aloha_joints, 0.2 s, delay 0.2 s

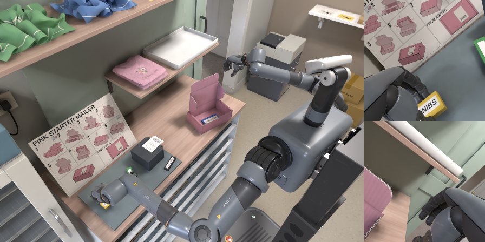R joints 36 61 -29 120 34 -76 56, 631 -229 1096, 24 0 -97, 97 -6 24, 31, tips 17 23 124, 26 70 125, 6 70 125, -15 70 121. L joints -15 63 16 90 61 -53 3, 464 650 895, 0 2 -100, -97 -24 0, 32, tips 17 -21 123, 26 -70 125, 6 -70 124, -15 -69 121. Torso joints 682. Base. Camera -167 750 1933, 55 -44 -71, -62 -78 0
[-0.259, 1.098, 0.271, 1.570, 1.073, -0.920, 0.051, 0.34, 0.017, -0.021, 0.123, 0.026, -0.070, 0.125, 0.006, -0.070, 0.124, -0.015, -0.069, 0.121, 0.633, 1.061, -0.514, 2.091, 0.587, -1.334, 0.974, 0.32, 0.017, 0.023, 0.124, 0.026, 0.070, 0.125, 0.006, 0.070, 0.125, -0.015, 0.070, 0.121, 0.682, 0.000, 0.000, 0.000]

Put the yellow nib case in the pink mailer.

[-0.285, 1.126, 0.298, 1.805, 0.998, -1.033, 0.244, 0.19, 0.018, -0.033, 0.122, 0.025, -0.063, 0.124, 0.006, -0.066, 0.123, -0.015, -0.068, 0.121, 0.635, 1.060, -0.517, 2.090, 0.586, -1.335, 0.974, 0.32, 0.017, 0.023, 0.124, 0.026, 0.071, 0.125, 0.006, 0.070, 0.125, -0.015, 0.070, 0.121, 0.682, 0.000, 0.000, 0.000]
